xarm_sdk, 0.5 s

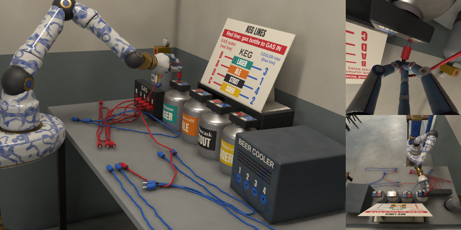R 733 42 1032, 94 26 -23, -21 95 22, 3, tips 0 -12 148, 5 4 147, -6 7 147. Base. Camera -203 -1610 1478, 46 82 -33, 88 -47 6
arm.set_servo_cartesian([733.2, 41.7, 1031.7, 136.3, 71.1, 150.3])
arm.set_gripper_position(15)
arm.move_thumb(0.0, -12.0, 148.3)
arm.move_index(4.6, 4.3, 147.3)
arm.move_middle(-6.1, 7.4, 146.8)
base.move(0.0, 0.0, 0.0)

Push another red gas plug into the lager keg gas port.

arm.set_servo_cartesian([733.1, 41.7, 1025.1, 136.3, 71.0, 150.3])
arm.set_gripper_position(0)
arm.move_thumb(0.0, 0.2, 142.4)
arm.move_index(-7.3, -4.0, 138.9)
arm.move_middle(3.8, -2.3, 139.7)
